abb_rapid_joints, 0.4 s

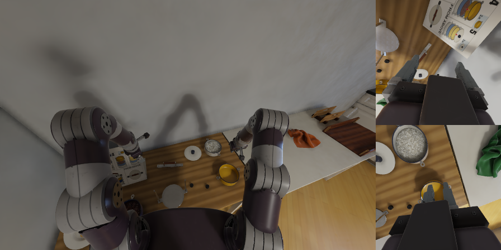R joints 17 49 1 105 0 7 -23, 520 -329 232, 29 -9 -95, 9 -99 12, 25. L joints 14 18 21 114 -1 10 109, 451 283 313, 30 8 -95, 80 53 29, 94. Torso joints 894. Base. Camera 27 -4 954, 72 -1 -70, -2 -100 0
T_ROB_R: MoveAbsJ [16.9,49.2,0.6,105.2,0.0,7.1,-23.0], vmax, fine, tool0;
T_ROB_R: g_MoveTo 25.5;
T_ROB_L: MoveAbsJ [13.9,17.7,21.2,113.5,-0.5,9.6,109.5], vmax, fine, tool0;
T_ROB_L: g_MoveTo 94.0;
Set_torso [894.0];
Set_base [0.0,0.0,0.0];

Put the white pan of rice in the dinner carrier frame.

T_ROB_R: MoveAbsJ [16.9,48.9,0.7,105.6,0.1,6.8,-23.1], vmax, fine, tool0;
T_ROB_L: MoveAbsJ [14.0,17.5,21.3,113.8,-0.5,9.5,109.3], vmax, fine, tool0;
Set_base [51.5,-10.3,11.4];
